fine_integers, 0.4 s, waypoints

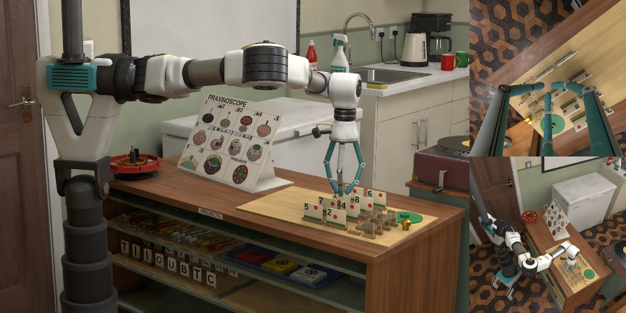R 184 -699 933, 0 1 -100, 100 -3 0, 17, tips 0 -15 199, 13 8 199, -13 8 199. Base. Camera -1827 -902 1543, 94 24 -25, 24 -97 0
18359,-69914,93297,-22549,-21815,-148,1709,0,-1496,19911,1285,750,19905,-1275,789,19902,0,0,0

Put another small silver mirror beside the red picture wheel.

11327,-78151,91266,-26507,-16910,31,1700,0,-1561,19908,1230,762,19897,-1224,761,19937,3,12,-2
